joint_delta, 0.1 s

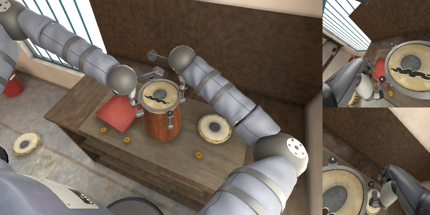R joints 77 27 -72 97 46 -86 63, 609 -71 294, 0 0 -100, 100 1 0, 21, tips 17 22 106, 17 72 108, 6 43 74, -10 40 66, -22 39 59. L joints 109 19 -110 117 77 -99 141, 463 89 292, 0 0 -100, -69 -72 0, 21, tips 17 -22 106, 17 -72 108, 6 -44 74, -10 -40 66, -22 -39 59. Torso joints 751. Base. Camera 143 -209 789, 53 29 -80, 43 -90 -4

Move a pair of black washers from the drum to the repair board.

R497484494483489508503501t501500500i500500500m500500500r500500500l500500500 L497484497486498508497501t501500500i500500500m500500500r500500500l500500500 B500500500
